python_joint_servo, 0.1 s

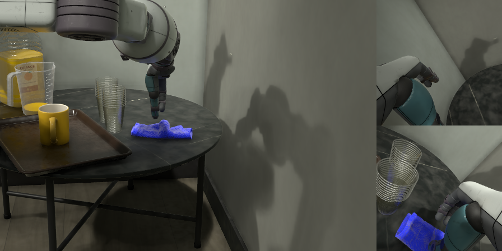R joints 144 56 -114 92 104 -35 -18, 895 -291 487, 1 0 -100, 71 71 0, 43, tips 21 26 153, 30 90 155, 6 90 155. L joints 125 32 -42 118 50 -115 56, 790 100 855, 14 0 -99, -99 0 -14, 119, tips 21 14 152, 30 -130 154, 6 -130 154. Torso joints 31. Camera -138 -1476 1001, 66 67 -34, 72 -69 4
right.servo_j([2.522, 0.984, -1.998, 1.603, 1.816, -0.609, -0.309])
right.gripper.move(0.043)
right.move_thumb(0.021, 0.026, 0.153)
right.move_index(0.030, 0.090, 0.155)
right.move_middle(0.006, 0.090, 0.155)
left.servo_j([2.182, 0.562, -0.737, 2.061, 0.867, -2.004, 0.980])
left.gripper.move(0.119)
left.move_thumb(0.021, 0.014, 0.152)
left.move_index(0.030, -0.130, 0.154)
left.move_middle(0.006, -0.130, 0.154)
torso.move(0.031)

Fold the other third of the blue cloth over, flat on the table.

right.servo_j([2.539, 0.983, -2.024, 1.619, 1.752, -0.587, -0.199])
right.gripper.move(0.051)
right.move_thumb(0.021, 0.021, 0.153)
right.move_index(0.030, 0.094, 0.155)
right.move_middle(0.006, 0.094, 0.155)
